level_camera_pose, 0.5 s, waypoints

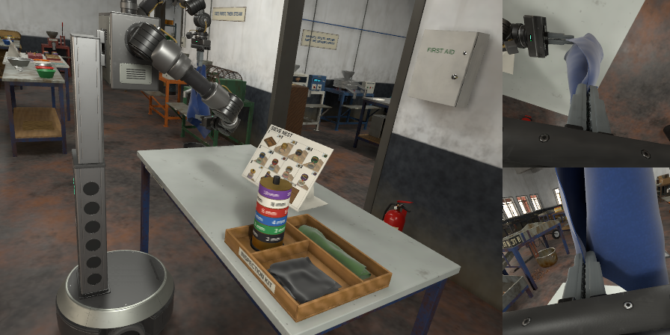R -231 408 1833, -77 0 63, 63 0 77, 2. L -250 148 1893, 0 100 0, -66 0 75, 3. Base. Camera 654, 4 34 94, 99 -12 0
R442602708423500563563500577002 L438537723500600500434500575003 B500500500

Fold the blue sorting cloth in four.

R444600705423506563563500577005 L437537722500600500433500574000
